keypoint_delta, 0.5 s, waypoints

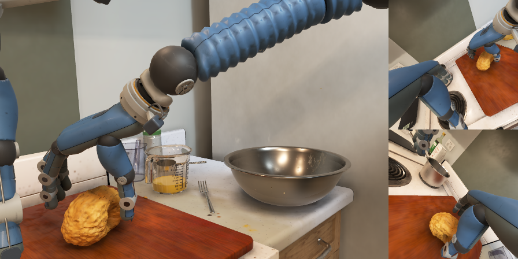R -212 257 688, -12 96 24, -98 -16 15, 125, tips 26 -1 198, 37 150 200, 7 150 200, -22 151 194. L -244 153 384, 0 100 0, 72 0 -70, 154, tips 26 17 196, 37 -167 198, 7 -168 200, -22 -169 194. Camera 345, 0 17 99, 100 3 0

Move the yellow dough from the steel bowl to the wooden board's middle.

R514400480502499500501500500t500500500i500501500m500500500r500500500 L500500500
